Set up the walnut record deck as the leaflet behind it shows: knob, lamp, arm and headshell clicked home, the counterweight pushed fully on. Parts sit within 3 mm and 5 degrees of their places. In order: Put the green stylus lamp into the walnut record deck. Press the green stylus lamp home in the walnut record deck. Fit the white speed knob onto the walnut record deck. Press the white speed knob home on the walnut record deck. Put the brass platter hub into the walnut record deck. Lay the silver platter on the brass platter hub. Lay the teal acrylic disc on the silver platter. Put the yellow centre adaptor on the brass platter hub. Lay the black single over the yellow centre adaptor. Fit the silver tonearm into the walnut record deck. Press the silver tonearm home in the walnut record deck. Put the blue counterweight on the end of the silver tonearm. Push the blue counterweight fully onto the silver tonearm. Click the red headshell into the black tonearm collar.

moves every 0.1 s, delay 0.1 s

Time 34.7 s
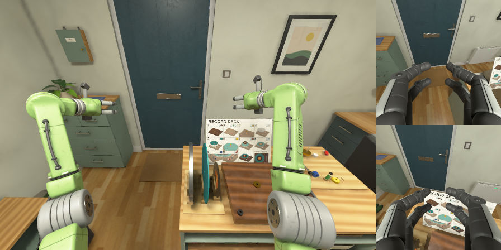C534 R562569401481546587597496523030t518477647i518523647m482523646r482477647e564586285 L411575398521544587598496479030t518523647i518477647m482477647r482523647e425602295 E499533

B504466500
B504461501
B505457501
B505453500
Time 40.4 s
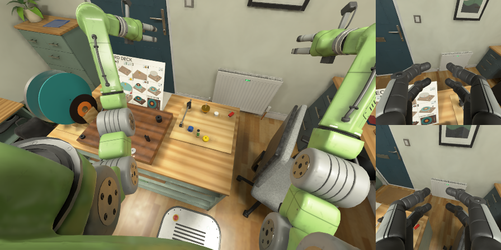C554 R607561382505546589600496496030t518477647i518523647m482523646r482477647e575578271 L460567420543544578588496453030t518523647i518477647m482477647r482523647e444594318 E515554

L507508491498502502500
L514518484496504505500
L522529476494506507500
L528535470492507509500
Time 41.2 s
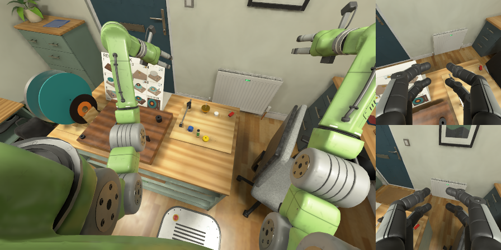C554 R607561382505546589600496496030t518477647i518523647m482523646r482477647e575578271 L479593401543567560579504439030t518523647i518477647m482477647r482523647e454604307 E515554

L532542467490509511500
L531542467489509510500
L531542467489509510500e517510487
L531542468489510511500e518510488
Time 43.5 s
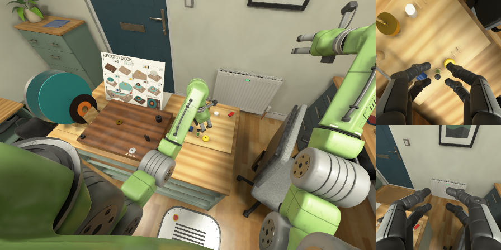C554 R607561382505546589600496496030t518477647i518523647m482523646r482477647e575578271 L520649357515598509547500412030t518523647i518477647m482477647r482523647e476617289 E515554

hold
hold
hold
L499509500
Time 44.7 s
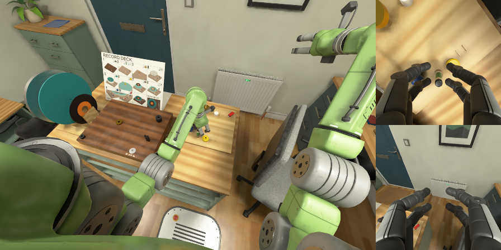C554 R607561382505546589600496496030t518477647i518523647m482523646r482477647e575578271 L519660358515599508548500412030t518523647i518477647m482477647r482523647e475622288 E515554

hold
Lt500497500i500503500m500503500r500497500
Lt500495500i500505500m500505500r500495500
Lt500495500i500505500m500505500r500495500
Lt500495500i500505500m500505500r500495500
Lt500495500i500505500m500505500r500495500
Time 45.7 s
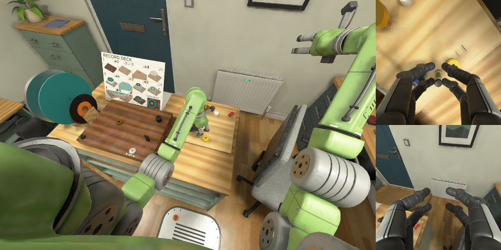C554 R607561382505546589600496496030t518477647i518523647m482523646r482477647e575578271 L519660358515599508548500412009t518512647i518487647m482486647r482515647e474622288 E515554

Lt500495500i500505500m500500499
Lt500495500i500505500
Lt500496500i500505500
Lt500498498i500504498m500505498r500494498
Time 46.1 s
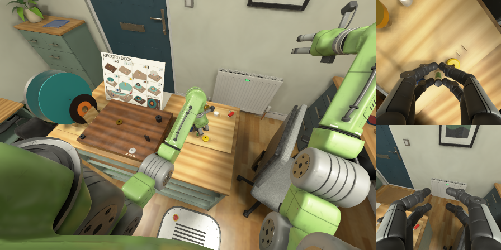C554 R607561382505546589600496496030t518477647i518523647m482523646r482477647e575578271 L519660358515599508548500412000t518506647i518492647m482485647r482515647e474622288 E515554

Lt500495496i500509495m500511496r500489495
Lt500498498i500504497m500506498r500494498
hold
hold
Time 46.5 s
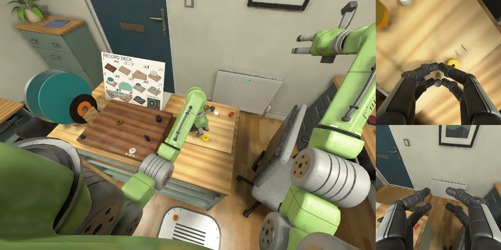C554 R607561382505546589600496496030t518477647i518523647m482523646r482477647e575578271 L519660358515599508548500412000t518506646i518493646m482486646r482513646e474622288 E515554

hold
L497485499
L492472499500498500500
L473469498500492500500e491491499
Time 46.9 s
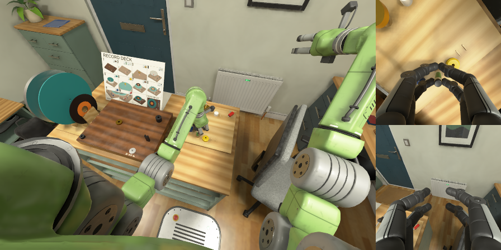C554 R607561382505546589600496496030t518477647i518523647m482523646r482477647e575578271 L518656357515599508548500412000t518506646i518493646m482486646r482514647e474619288 E515554

L453474496500487500500
L440481496500484500500
L434486495500482500500
L432490495500481500500
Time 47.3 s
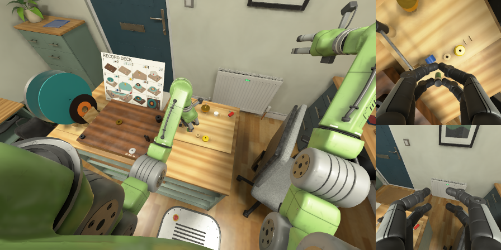C554 R607561382505546589600496496030t518477647i518523647m482523646r482477647e575578271 L498646357514598511564500423000t518506646i518493646m482486646r482514647e465617282 E515554

L432492496500481501500
L433494496500481501500
L433494496499481501500
L433495496499480501500
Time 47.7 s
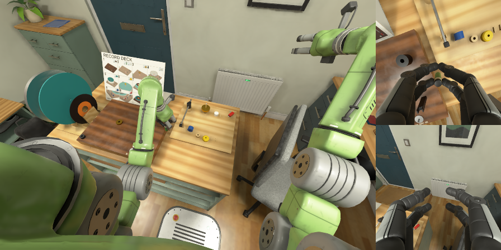C554 R607561382505546589600496496030t518477647i518523647m482523646r482477647e575578271 L469643355510598515583500444000t518506646i518493646m482486646r482514647e457615276 E515554

L433495495500480501500
L432496495500480501500
L432496495500480501500
L432496496500480501500
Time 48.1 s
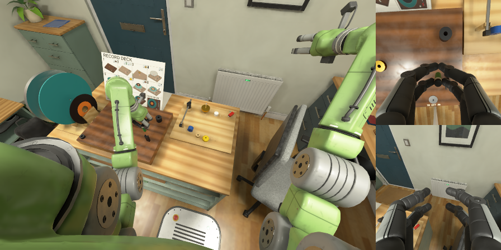C554 R607561382505546589600496496030t518477647i518523647m482523646r482477647e575578271 L440641354506598517596499470000t518506646i518493646m482486646r482514647e451612276 E515554

L432496496500480501500
Re500499501 L432496496500480502500e479499512
L433496496501480502500e477499513
Re500499501 L433496496501480501500e474497514
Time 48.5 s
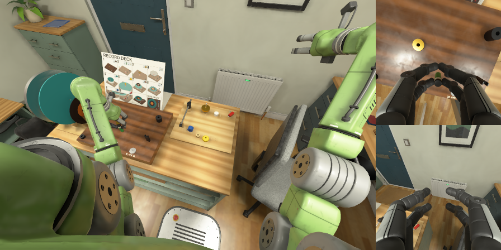C554 R607561382505546589600496496030t518477647i518523647m482523646r482477647e575577271 L412639352500599517600500499000t518506646i518493646m482486646r482514647e443610280 E515554

Re500498501 L432496495500480501500e471494515
L432496495500480501500
L433495496501481501500
L437496496501482502500
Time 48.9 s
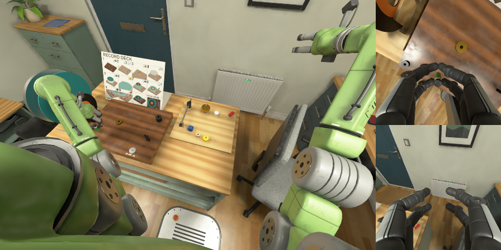C554 R607560382505546589600496496030t518477647i518523647m482523646r482477647e575577271 L383637351495599517596500528000t518506646i518493646m482486646r482514647e429605286 E515554

L445497496501484502500
L462502497501489502500
L479508498500494501500
L491513498
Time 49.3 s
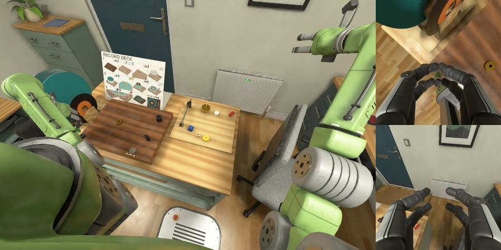C554 R607560382505546589600496496030t518477647i518523647m482523646r482477647e575577271 L363638350492598515589500546000t518506646i518493646m482486646r482514647e420603290 E515554

L498513499
L501508499
L501502499501500501500
hold
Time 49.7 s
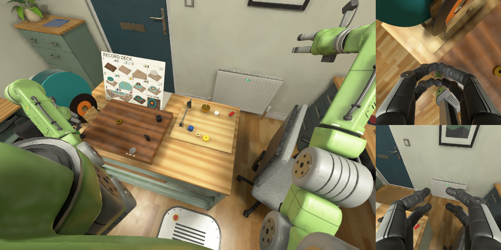C554 R607560382505546589600496496030t518477647i518523647m482523646r482477647e575577271 L362642350491598515588501547000t518506646i518493646m482486646r482514647e420605289 E515554

hold
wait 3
L502499499
hold
hold
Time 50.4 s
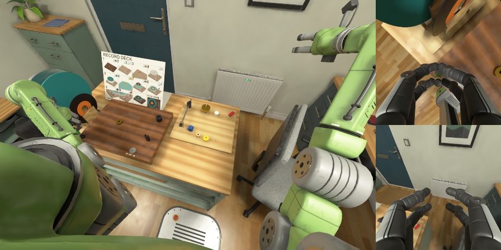C554 R607560382505546589600496496030t518477647i518523647m482523646r482477647e575577271 L362643350491598516588501547000t518506646i518493646m482486646r482514647e421606289 E515554

hold
hold
hold
hold
L501498498
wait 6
L501502499
L501504499500500499500
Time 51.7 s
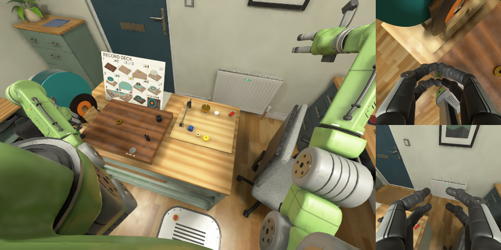C554 R607560382505546589600496496030t518477647i518523647m482523646r482477647e575577271 L362643350491598516588501547000t518506646i518493646m482486646r482514647e421606289 E515554

hold
L501500498
hold
hold
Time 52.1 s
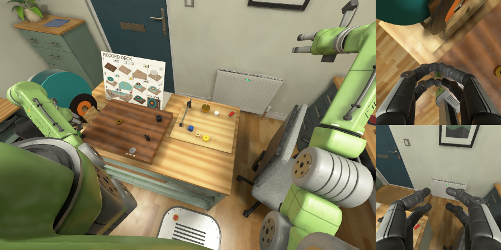C554 R607560382505546589600496496030t518477647i518523647m482523646r482477647e575577271 L362644349492598516588500547000t518506646i518493646m482486646r482514647e421606289 E515554

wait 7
L501501499
L500503499501500499500
L500504499
L501504499
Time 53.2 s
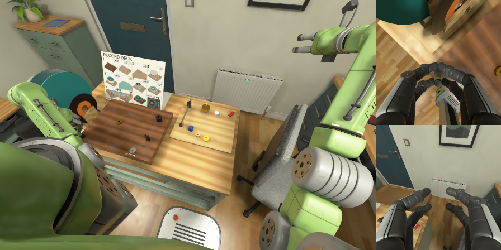C554 R607560382505546589600496496030t518477647i518523647m482523646r482477647e575577271 L362645350492598516588499547000t518506646i518493646m482486646r482514647e420606289 E515554

hold
Lr500495498
L500499499
Lt500494498i500508497m500506498r500494498
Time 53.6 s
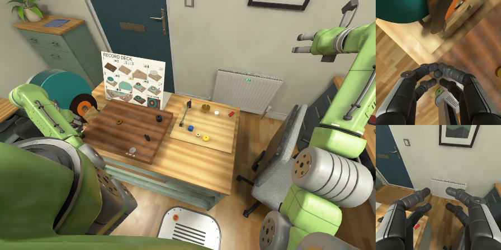C554 R607560382505546589600496496030t518477647i518523647m482523646r482477647e575577271 L362646350493598516588499547000t518506646i518493646m482490645r482509645e421607289 E515554

Lt500498501i500503501m500501502r500499502
hold
Lm500501502r500499502
Lm500504500r500496500
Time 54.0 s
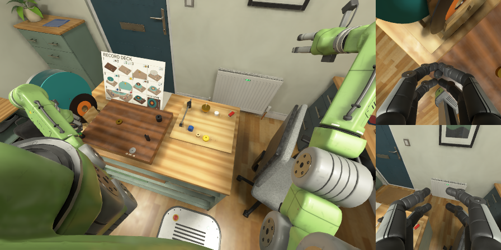C554 R607560382505546589600496496030t518477647i518523647m482523646r482477647e575577271 L362646350492598516588499547000t518506648i518493648m482491646r482508647e421607289 E515554

L501499498t500495497i500507497m500504498r500496498
L502499497t500492496i500512495m500508496r500492496
L503499495t500488494i500517491m500513493r500487493
L503499494i500517491m500514493r500486493
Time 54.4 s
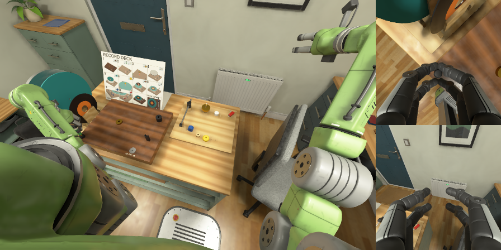C554 R607560382505546589600496496030t518477647i518523647m482523646r482477647e575577271 L362646349492598516588499547000t518505647i518495647m482494646r482506646e421607288 E515554

L503499494
L503499495
L503499495
L503500494t500489495m500513494
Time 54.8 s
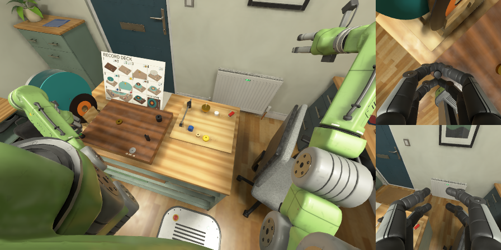C554 R607560382505546589600496496030t518477647i518523647m482523646r482477647e575577271 L363646347492598516588499547000t518504647i518494647m482494645r482505646e422608287 E515554

L503499494
L502499496
hold
hold
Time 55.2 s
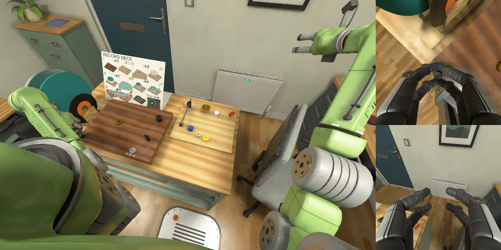C554 R607560382505546589600496496030t518477647i518523647m482523646r482477647e575577271 L364646346492598516588499547000t518505647i518494647m482494645r482505646e423608286 E515554

hold
hold
hold
hold
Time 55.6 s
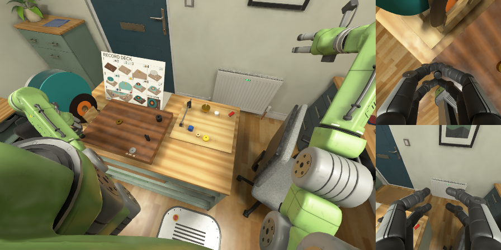C554 R607560382505546589600496496030t518477647i518523647m482523646r482477647e575577271 L364646346492598516588499547000t518505647i518494647m482494645r482505646e423608286 E515554

L501499498t500492496i500514494m500509496r500491496
Lt500497498i500506497m500502499r500498499
L502499498
L502499497t500497498i500506497
hold
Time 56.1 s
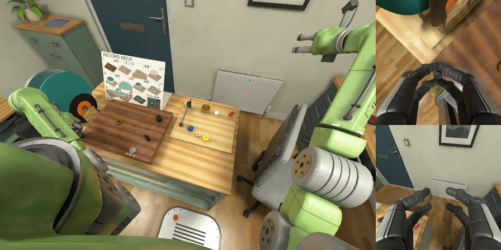C554 R607560382505546589600496496030t518477647i518523647m482523646r482477647e575577271 L365646346492598516588499547000t518506647i518494647m482493646r482506646e423608285 E515554

Lt500497498
L500499500
L499499501i500505498
L499499501
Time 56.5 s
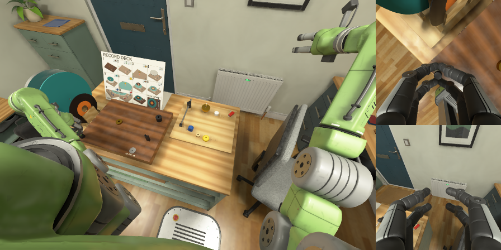C554 R607560382505546589600496496030t518477647i518523647m482523646r482477647e575577271 L364646346492598516588499547000t518506646i518494647m482493646r482506646e423608286 E515554

L500499501
hold
hold
Lt500497499
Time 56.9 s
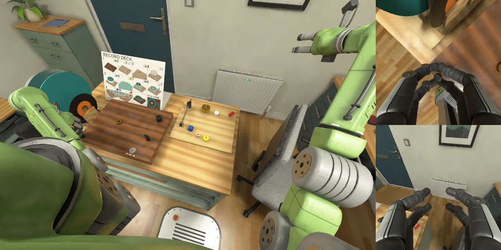C554 R607560382505546589600496496030t518477647i518523647m482523646r482477647e575577271 L364646346492598516588499547000t518506646i518493647m482493646r482506646e423608286 E515554

hold
Li500504498
hold
L500499499t500497498
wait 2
Lt500498499
L501498498
L501495498
L501492498
L501488498
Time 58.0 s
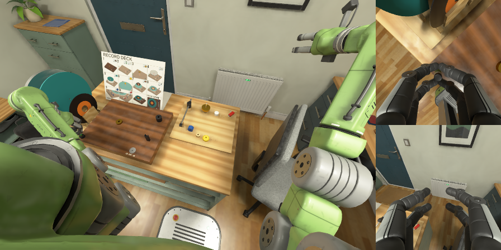C554 R607560382505546589600496496030t518477647i518523647m482523646r482477647e575577271 L364645346492598516588499547000t518506646i518494647m482493646r482506646e423607286 E515554

L501485498
L501483498
L501485499
L499490503
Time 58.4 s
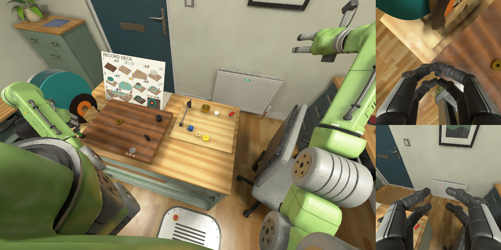C554 R607560382505546589600496496030t518477647i518523647m482523646r482477647e575577271 L364639346492598516588499547000t518506646i518494647m482493646r482506646e422604286 E515554

L497496506
L495499508
L495500507
L497499504
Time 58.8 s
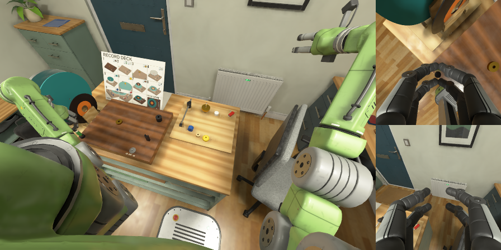C554 R607560382505546589600496496030t518477647i518523647m482523646r482477647e575577271 L362638349493598516588499547000t518506646i518494647m482493646r482506646e420602289 E515554

hold
hold
hold
Li500503498
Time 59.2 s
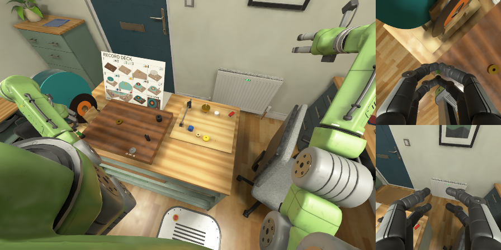C554 R607560382505546589600496496030t518477647i518523647m482523646r482477647e575577271 L362638350492598516588499547000t518506646i518494647m482493646r482506646e420602289 E515554

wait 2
Lt500500499i500502499m500502499r500498499
Lt500507500i500494500m500496500r500505500
Lt500515501i500486501m500489501r500512501
Lt500515501i500484501m500487501r500513501
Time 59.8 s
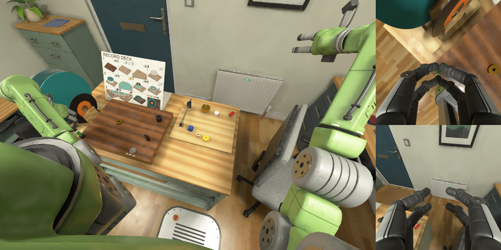C554 R607560382505546589600496496030t518477647i518523647m482523646r482477647e575577271 L362638350492598516588499547009t518513646i518489646m482490646r482510646e420602289 E515554

Li500489501
Lt500503500i500495500
Li500499500
Lt500499500
Li500501500
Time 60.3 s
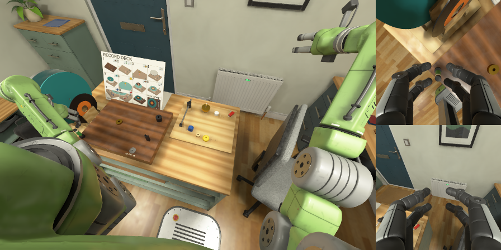C554 R607560382505546589600496496030t518477647i518523647m482523646r482477647e575577271 L362638350492598516588499547026t518521647i518479647m482480647r482520647e420602289 E515554

Lt500498500
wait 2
Lt500499500i500501500
Lt500495500i500506500m500505500r500494500
hold
Lt500495500i500506500m500505500r500494500
Lt500495500i500506500m500506500r500494500
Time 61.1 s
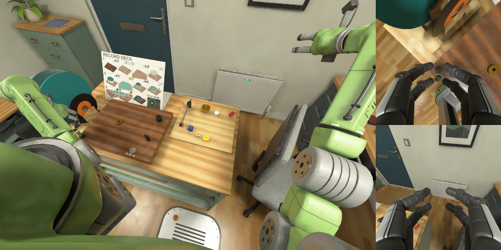C554 R607560382505546589600496496030t518477647i518523647m482523646r482477647e575577271 L362638350492598516588499547015t518516647i518484647m482484647r482515647e420602289 E515554

Lt500495500i500506500m500506500r500494500
Lt500495500i500506500m500506500r500494500
Lt500495500i500506500m500506500r500494500
Lt500495500i500506500m500506500r500494500
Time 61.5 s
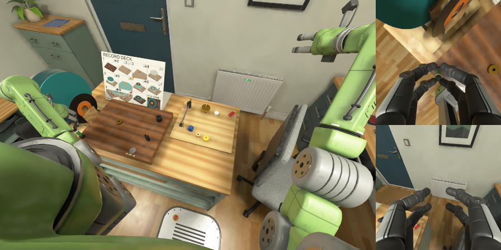C554 R607560382505546589600496496030t518477647i518523647m482523646r482477647e575577271 L362638350492598516588499547002t518509647i518491647m482491647r482508647e420602289 E515554

Lt500495500m500505500
Lt500494498i500510496m500509496r500490496
L501500498t500479488i500531480m500531480r500469480
L502502498t500484491i500525486m500524486r500476486
L501503498t500491496i500515493m500515493r500485493
